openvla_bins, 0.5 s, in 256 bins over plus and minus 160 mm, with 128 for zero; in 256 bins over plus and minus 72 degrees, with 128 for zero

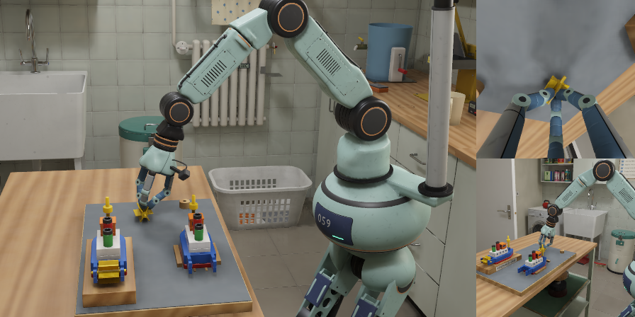R -231 111 1572, -32 92 20, -88 -22 -41, 1, tips 0 -10 147, 6 5 146, -6 5 147. Base. Camera 676, 3 -95 -31

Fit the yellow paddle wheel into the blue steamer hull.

148 94 81 127 155 132 5 128 131 126 125 126 125 131 126 125 128 128 128
